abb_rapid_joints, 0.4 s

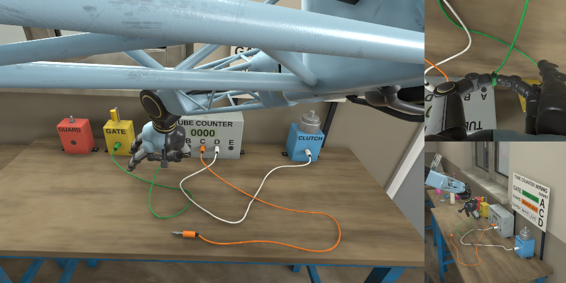R joints 33 94 61 115 -122 45 -41, 623 272 873, 21 36 -91, -74 67 10, 7, tips 0 -18 158, 30 95 176, 0 12 161, -30 96 176. Torso joints 737. Base. Camera 237 -231 1342, 65 53 -54, 65 -76 4
MoveAbsJ [33.2,93.7,61.3,114.9,-121.8,44.7,-41.3], vmax, fine, tool0;
g_MoveTo 6.9;
Set_thumb [0.0,-18.4,158.1];
Set_index [30.3,95.0,176.4];
Set_middle [0.0,11.8,160.6];
Set_ring [-30.3,96.2,176.2];
Set_torso [736.9];
Set_base [0.0,0.0,0.0];

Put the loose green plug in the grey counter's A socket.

MoveAbsJ [32.2,96.5,61.9,111.3,-124.7,46.5,-37.3], vmax, fine, tool0;
g_MoveTo 0.0;
Set_thumb [0.0,0.4,145.9];
Set_index [30.3,94.9,176.5];
Set_middle [0.0,-17.3,138.6];
Set_ring [-30.3,95.9,176.3];
